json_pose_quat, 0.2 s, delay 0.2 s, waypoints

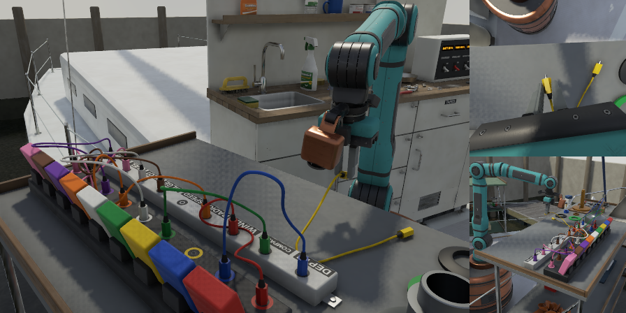R 612 -4 104, -10 2 -99, 14 99 1, 16. Camera 1389 131 436, -83 -42 -37, -46 89 0
{"arm": {"position": [0.612, -0.004, 0.104], "rotation": [0.051, -0.072, -0.996, -0.007], "gripper": 0.016}}

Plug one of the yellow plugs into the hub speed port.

{"arm": {"position": [0.613, -0.116, 0.124], "rotation": [-0.132, -0.056, -0.990, 0.005], "gripper": 0.000}}
